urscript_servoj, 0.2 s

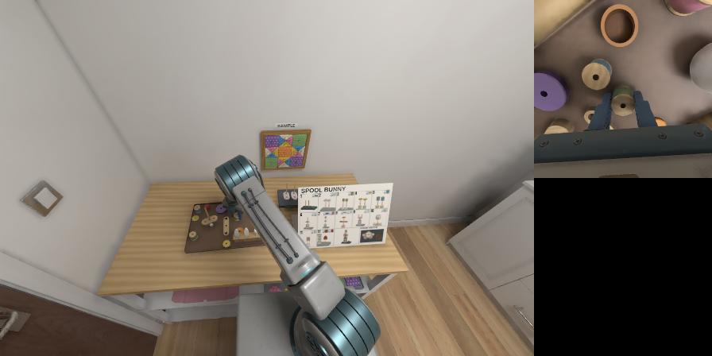R joints -35 66 -12 81 18 36 39, 583 264 787, -1 -1 -100, -41 -91 1, 30. Torso joints 603. Base. Camera 5 145 1618, 71 -5 -70, -7 -100 0
servoj([-0.6025, 1.1498, -0.2097, 1.4069, 0.3209, 0.6336, 0.6768])
rq_move(186)
set_torso([0.603])
set_base([0.000, 0.000, 0.0000])

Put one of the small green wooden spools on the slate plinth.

servoj([-0.6034, 1.1498, -0.2106, 1.4070, 0.3226, 0.6334, 0.6808])
rq_move(255)
set_base([0.000, 0.000, 0.0001])
